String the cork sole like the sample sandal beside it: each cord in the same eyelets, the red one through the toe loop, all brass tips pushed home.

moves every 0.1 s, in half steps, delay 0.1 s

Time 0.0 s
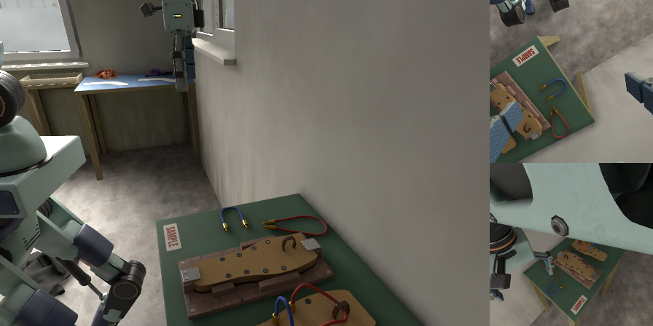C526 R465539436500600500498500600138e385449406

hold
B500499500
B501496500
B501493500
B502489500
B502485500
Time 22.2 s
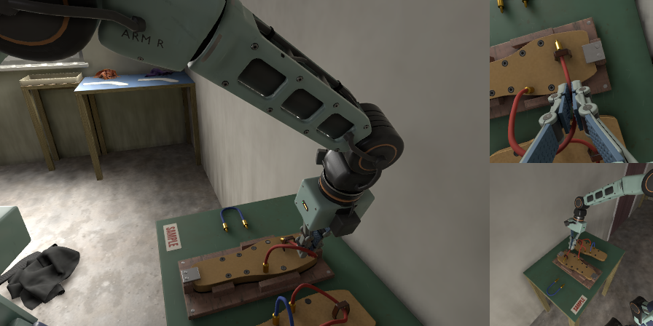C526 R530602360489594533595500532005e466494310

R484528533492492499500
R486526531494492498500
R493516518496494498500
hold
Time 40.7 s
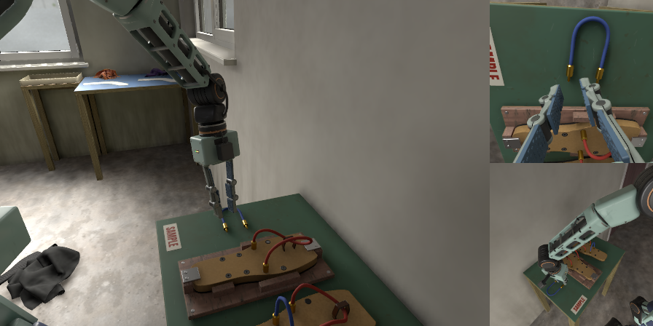C526 R489606401511597481585501553028e442481358

R495524516492546497500
R499514508496524498500
R498504502498508498500
hold
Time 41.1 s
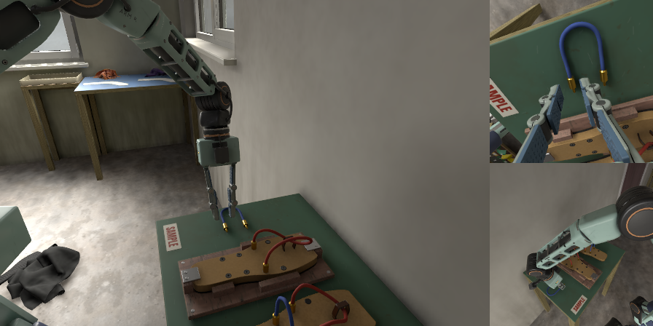C526 R488611404507596472597500526028e441489369

hold
R502514500502500500496
R502530500502500500492
R502534500502500502500
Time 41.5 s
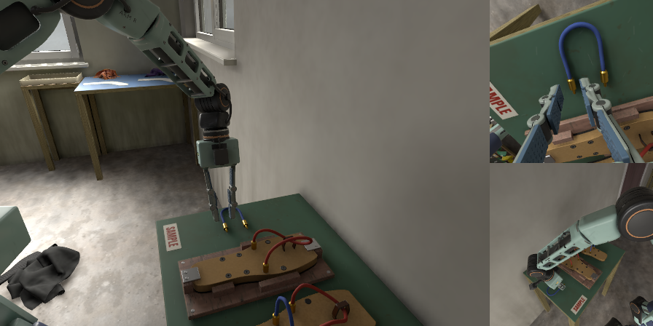C526 R488613404507596473597500525026e441490369

R500530502
R500518500
hold
hold
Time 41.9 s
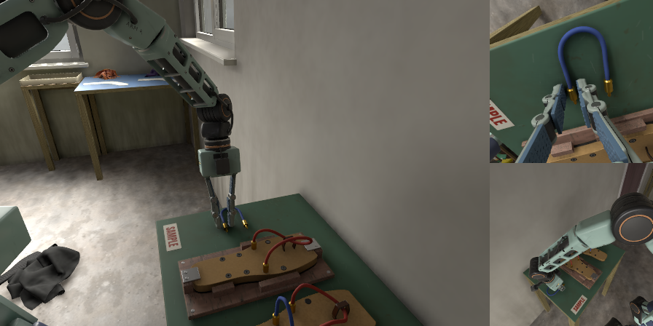C526 R488618404507596474597500526020e443493370

R500502500500500500480
hold
hold
hold
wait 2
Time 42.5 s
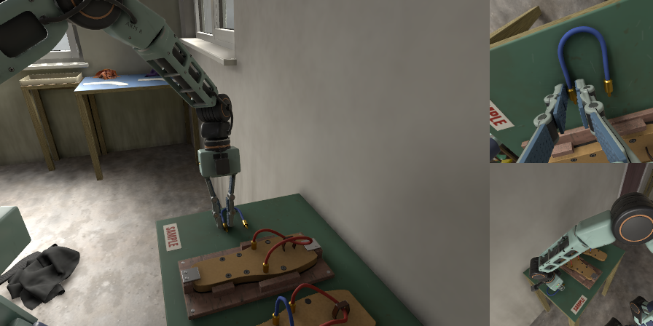C526 R488618404507596474597500525012e443493370

hold
hold
hold
hold
R498488496502476500500
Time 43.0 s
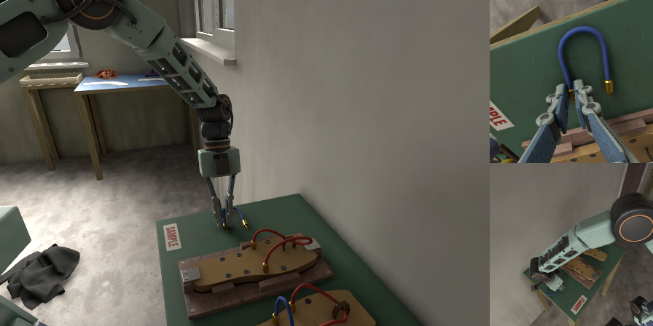C526 R488618404507596474597500526011e443493370

R495474490506452502500e494456466
R493462482508432503500e493440448
R493458478506420504500e492438438
R495460478504416506500
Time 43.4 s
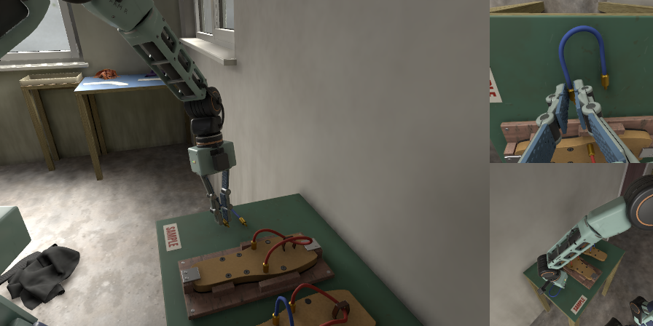C526 R487612402515597482579499562011e442485364

R497464478504414508500
R501470476504412508500
R502474476502410508500
R502478476500410508500
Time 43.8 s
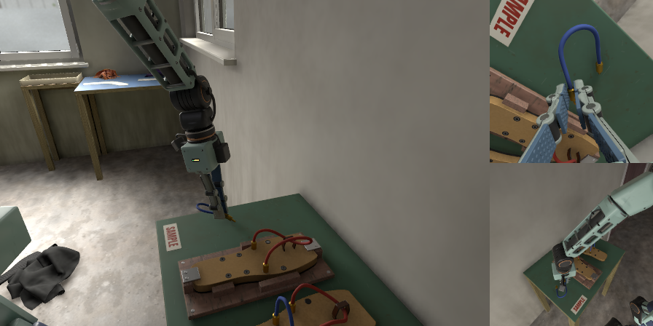C526 R486605397517598497523499597011e442474348

R505480478500410508500
R507484478499408508500e533508422
R509486477496406506500e537516424
R509486477496408506500e536522432
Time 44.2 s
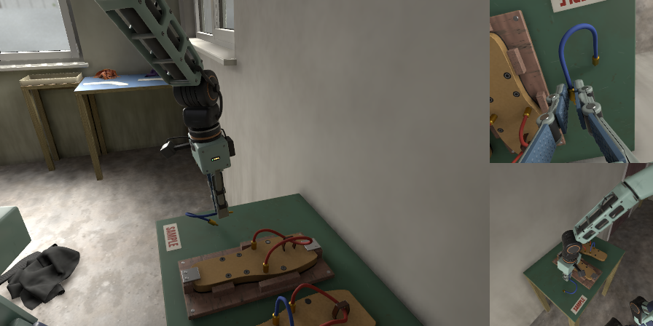C526 R487601391511599506455500590011e447473332

R507486478494408506500e534526442
R509488479490408507500e531532458
R507488482486408507500e529532476
R505488482482414505500e522528497
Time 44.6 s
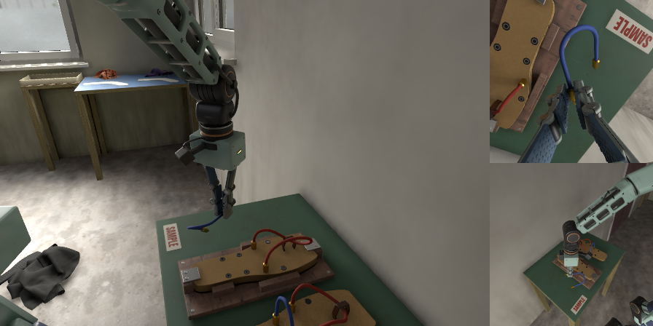C526 R489597387501600504408499539011e454478319

R505490484478418501500e515520513
R501492486474422498500e508512528
R499492486470428494500e500502538
R499492488467436490500e493494545
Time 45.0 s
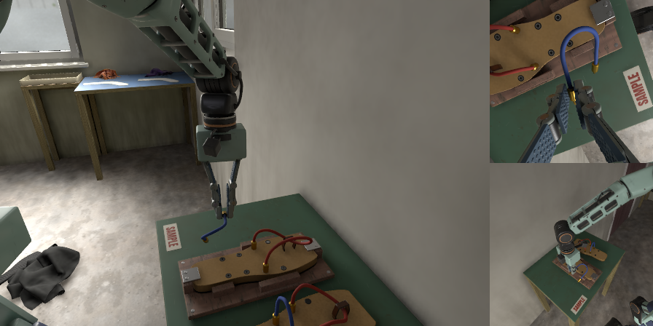C526 R490595383503599487402500479011e458483321

R497494488467444486500e487490547
R495494488467450482500e481486547
R495496488469458478500e477486550
R495498490470462476500e477488552
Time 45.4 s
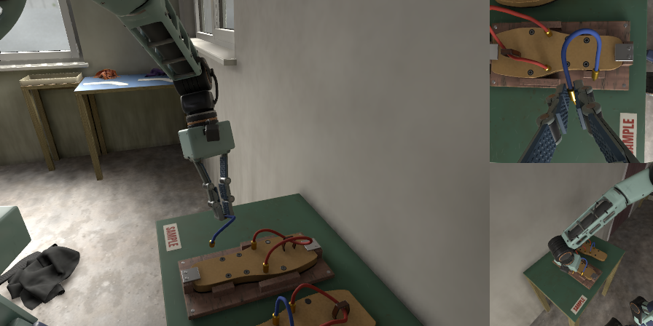C526 R489594380524592468420500441011e455481331

R493500490470466474500e477492552
R495502488472468472500e479498551
R497504486474468470500e483502549
R497506486478468469500e487508547
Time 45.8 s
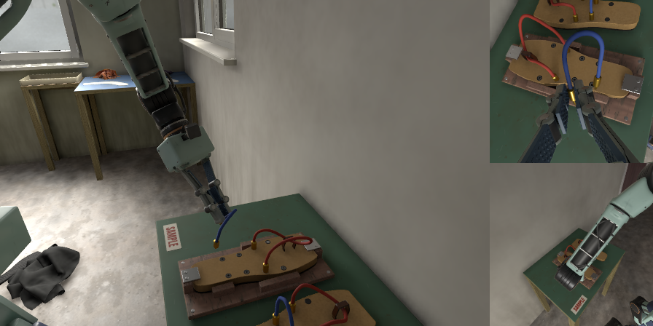C526 R488594378551576460438500421011e450480342

R499510486480468469500e491516547
R503512486482470467500e495526550
R507516484484470467500e501538552
R517528481486470467500
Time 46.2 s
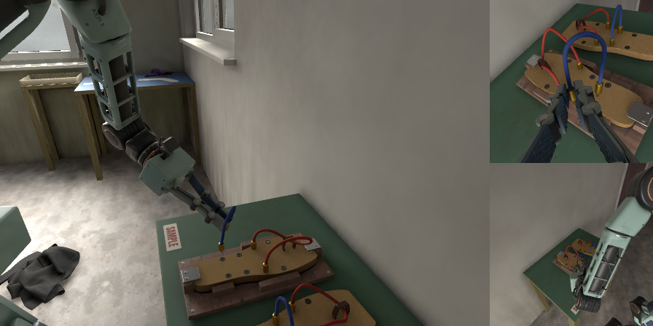C526 R489596375577554466459500409011e448483352

R523538481488470467500
R523538483492476472500
R517530487497482480500
R510516493497492490500
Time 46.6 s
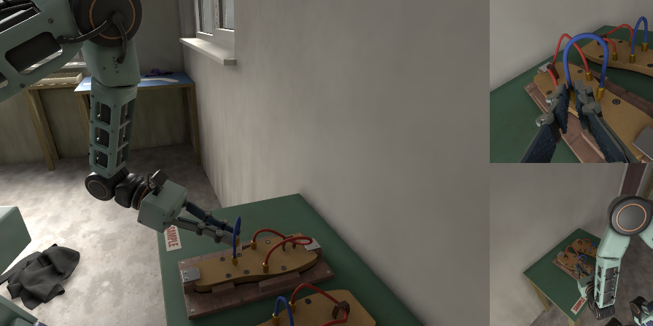C526 R494603371592533480478500402011e451497364

hold
R502500500500500500500
hold
hold
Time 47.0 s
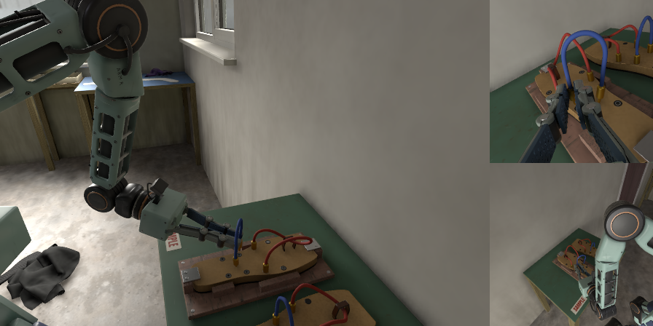C526 R494605370594530482481501402011e452501366

R498508498497500490500
R496518498495500484500
R498524500495500488500
R500522498
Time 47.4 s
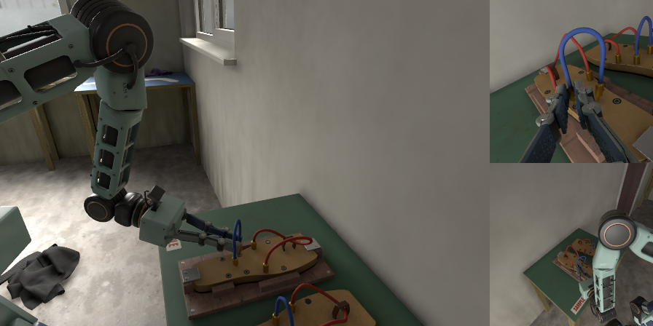C526 R494607370596523482481500402011e452507369

R498516498
hold
hold
R500516498
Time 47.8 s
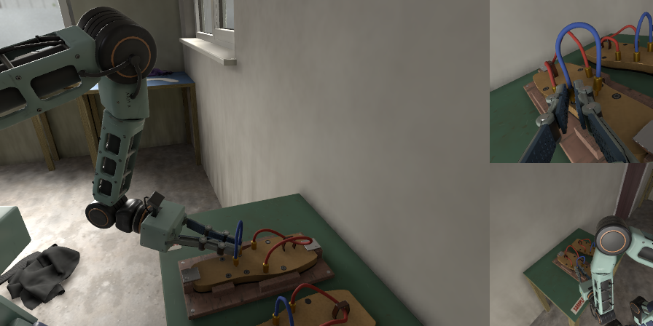C526 R494609370596521482481500402011e452511372

R500528498
R500532498e508528501
R498530498e510522497
R498528498
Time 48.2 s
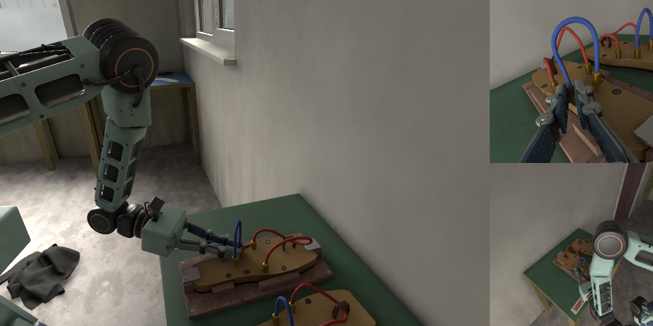C526 R494611370597518481481500402011e453515373

R498530498
hold
hold
R498516498500500506500e489496511
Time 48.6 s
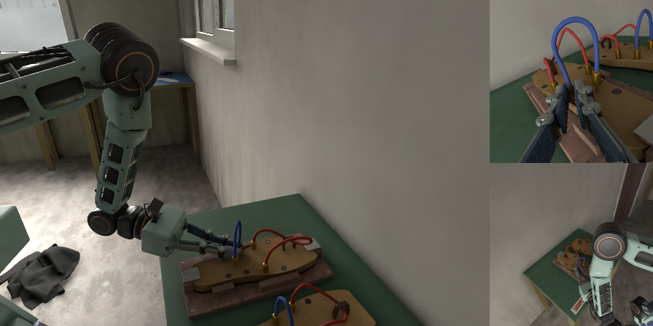C526 R494612370597517481481500402011e453517373

R498504498500500500513e477490523
R498500498e481492517
hold
hold
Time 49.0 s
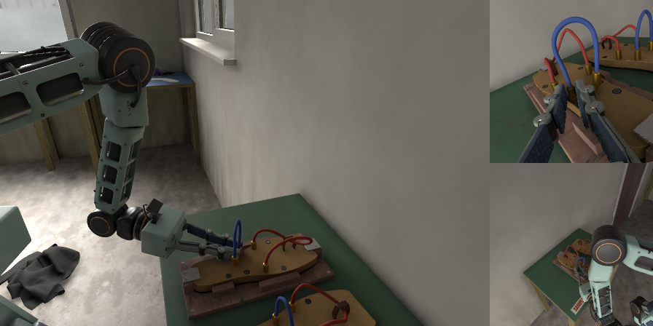C526 R494611370597516481481500402021e450516377

hold
hold
R478492503500502506503
R460484506503508510500
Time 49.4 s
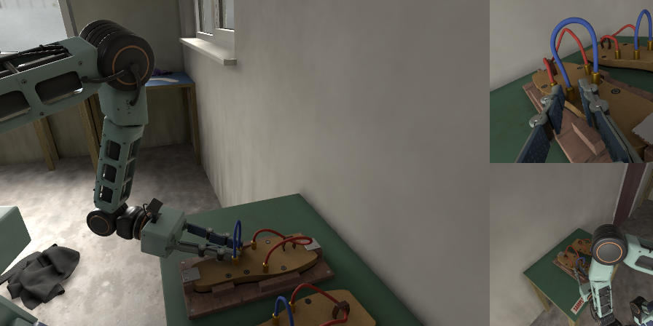C526 R494611370597517481481500402025e450516376

R470480508502524508500
R494486502500538502500
R508492500498544500500
R514492497498546498500e491508513
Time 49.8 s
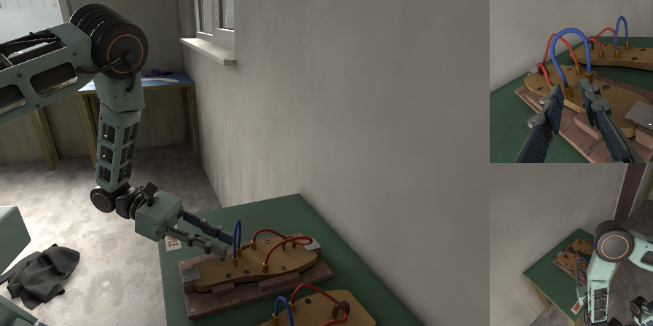C526 R489608371590522462461500408027e448510376

R518492495498546496500e491512515
R518494495498544496500e491518517
R518494495498544498500e493524516
R520492493496544498500e493528516
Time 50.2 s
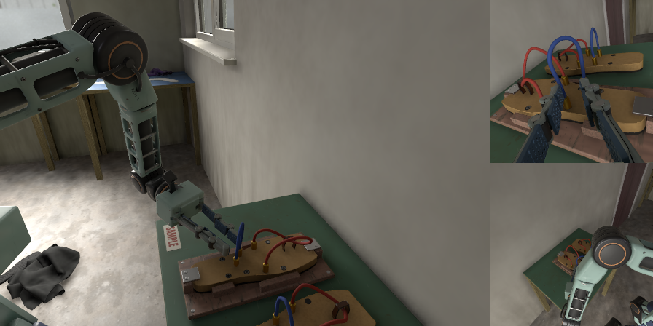C526 R492606371572519433432500427027e446513379

R523492489496542496497e491532519
R527490486496544496500e497540514
R529486482494544496500e503552512
R529484476492544495500e502558508
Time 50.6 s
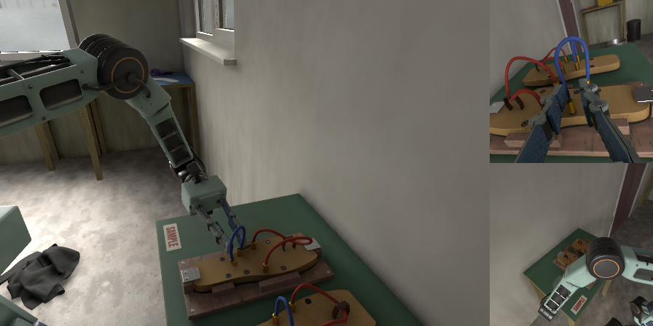C526 R496606371546519413412499453023e444521383

R522482475492536495500e501556510
R517484477492526497500e500544504
R507496490496514498500e500526500
Re496512502
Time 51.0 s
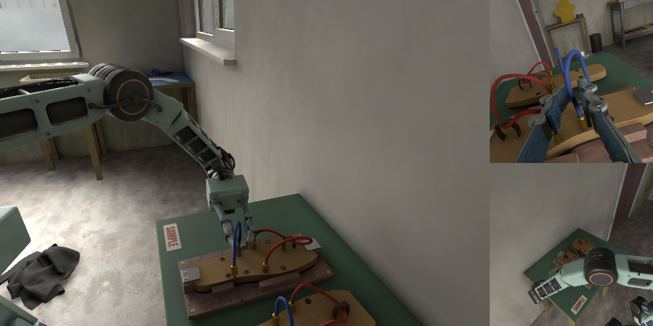C526 R500604368524515404403499476022e445532384

hold
hold
R502498500
hold
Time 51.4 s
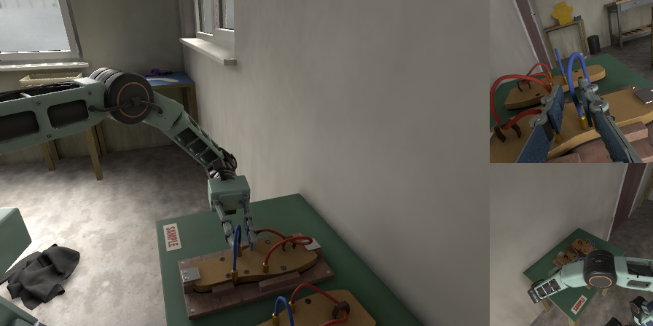C526 R500603368523514404403499477024e444533385

R502500500
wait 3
R500474500500494500500e486462507
R498444500502490500500e473426514
R494418500502486500500e472398502
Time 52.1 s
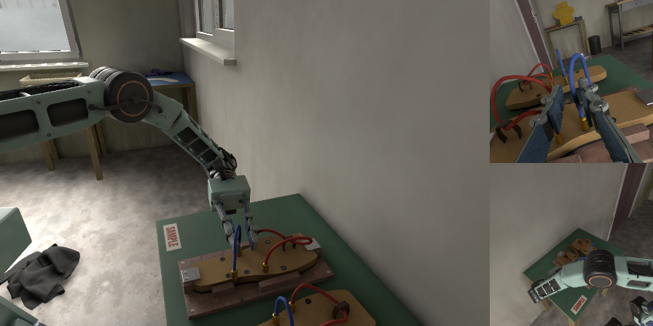C526 R500602368525514404403499475024e443531385

R494404498502484500500e473388490
R490396497502482500500
R481404491502482500500
R465458484502482502500
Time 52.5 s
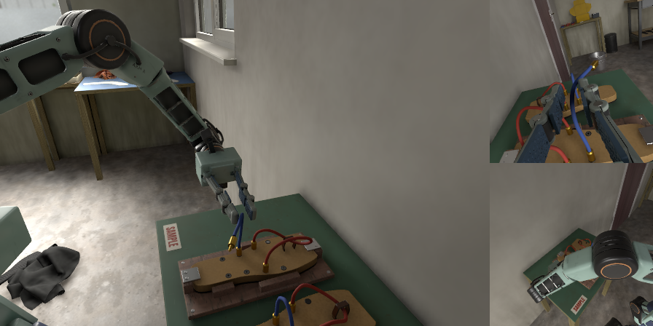C526 R499581367537516408407500463024e436506384

R455516479500482502500
R467556484500484500500
R484574493500486500500
R494582496500488502500
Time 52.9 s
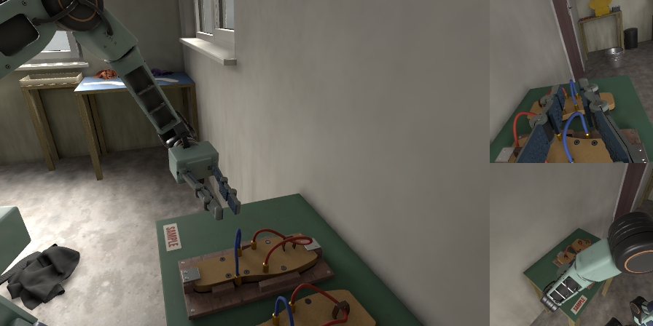C526 R491581363550517415414500450024e430496383

R496582498502488502500
R494582498502488502500
R496582496502486502500
R507566488502488502500
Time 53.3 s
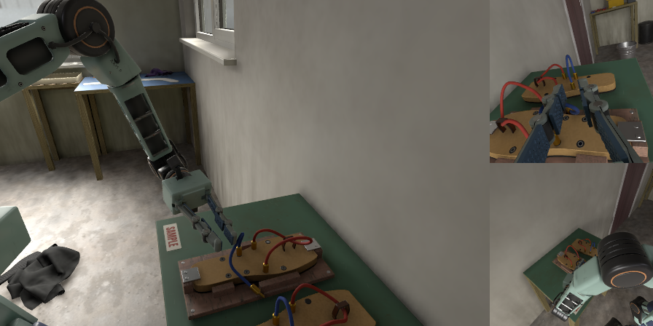C526 R490599362557517420419500442023e431507388

R517548479502492502497
R522528473
R522512473
R515504483
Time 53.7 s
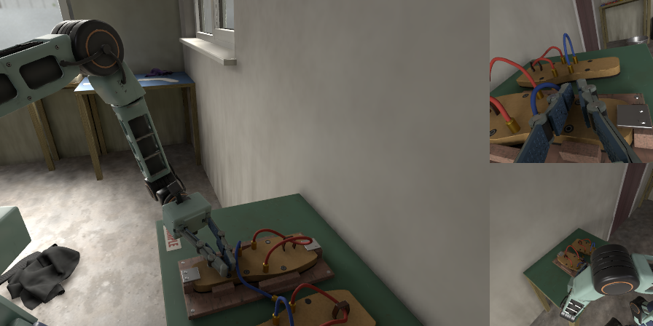C526 R493610358562518424422500437019e432514390

hold
hold
R500500500500500500479
hold
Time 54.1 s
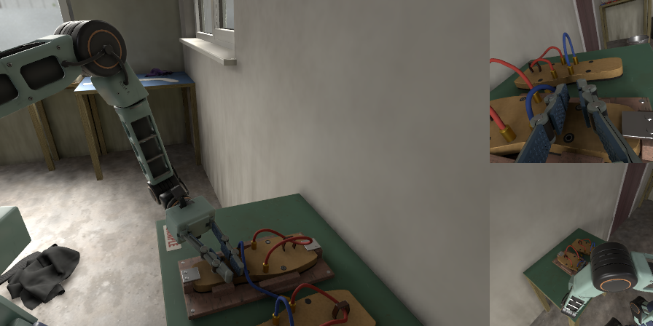C526 R494610356562518424422500437020e434514389

hold
hold
hold
hold
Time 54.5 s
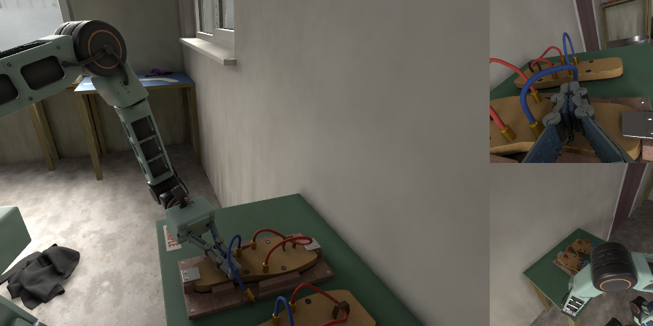C526 R494610356562518424422500437000e434514389

hold
hold
hold
R498500500
hold
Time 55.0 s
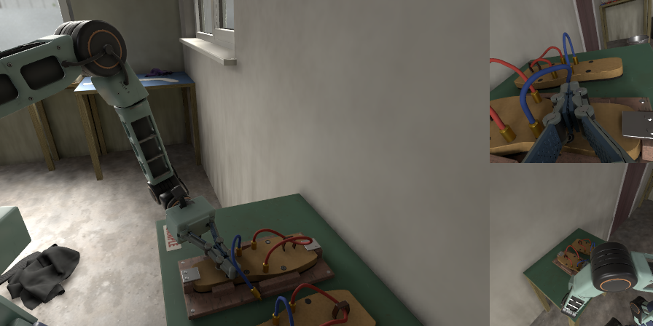C526 R494610356562518424422500437000e434514389

hold
hold
R500500500500500500521
R500500500500498500500
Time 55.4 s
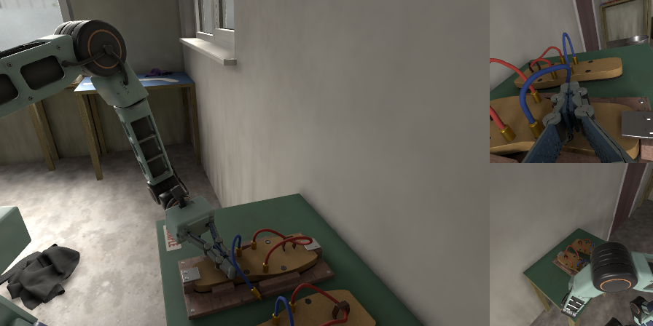C526 R494610356562518424422500437000e433514389

R506500494502492502500
R513500487504486502500
R519500483504484502500
R523502481502484504500
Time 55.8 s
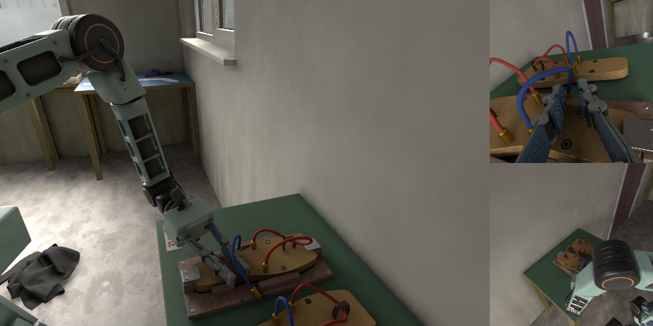C526 R496610354567520429427501431021e433512389

R523504481502488504500
R521504483502492502500
R513504489
hold
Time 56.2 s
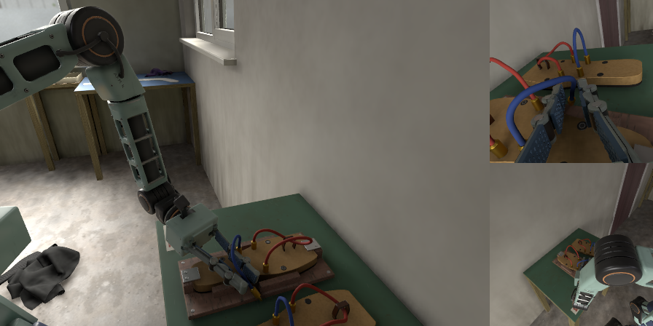C526 R501611350572522435433500426021e434509387

hold
R500500500500500500479
hold
hold
hold
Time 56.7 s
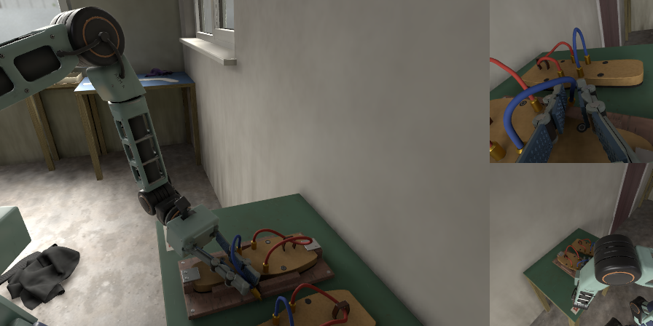C526 R501611350572522435433500426013e434510387

hold
hold
hold
hold
R498476502500492502500
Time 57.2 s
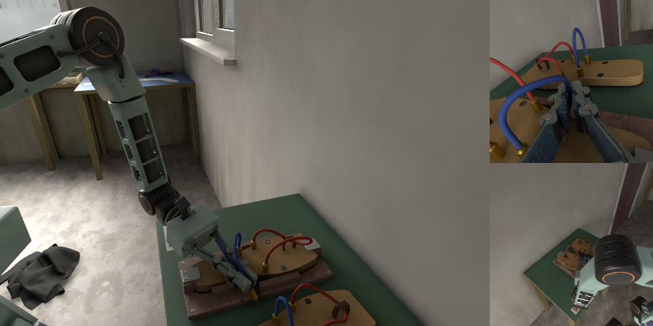C526 R501611350572522435433500426005e434510387

R496454504502482504500
R489448511504472506500
R485456523504464506500
R482470531502462506500e471448486
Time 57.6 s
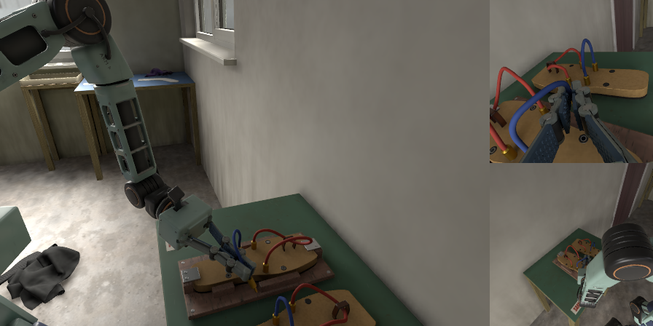C526 R500603351580526445443500418005e430499385

R480484533502464508500
R484500529502470506500
R490510525502478506500
R495510514
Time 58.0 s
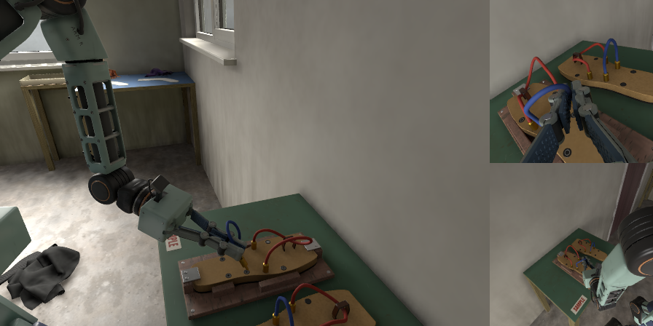C526 R496599358590531469467499405005e425490382

hold
R500500502500498500500
R500500502
hold
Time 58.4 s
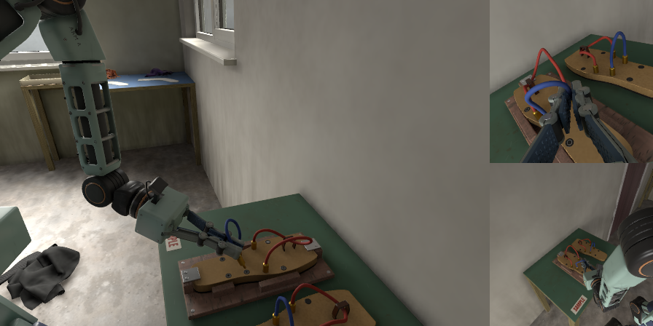C526 R495601360591533474473499404005e424490382

hold
R504500498502500506500
R508500498505500514500
R510498495505500520500
